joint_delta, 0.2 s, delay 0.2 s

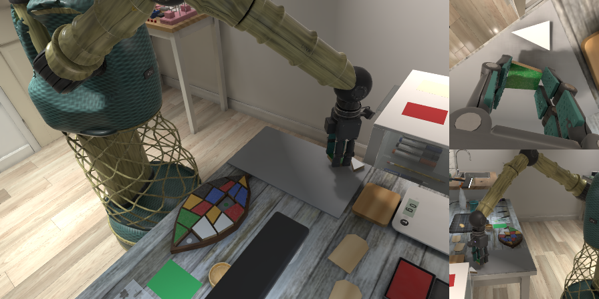R joints 123 6 21 78 -27 -50 2, 890 -113 59, 1 0 -100, 38 -92 0, 45. Torso joints 530. Camera 868 -811 668, -34 68 -65, 93 36 -10

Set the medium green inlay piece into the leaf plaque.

R561521453606520553583494
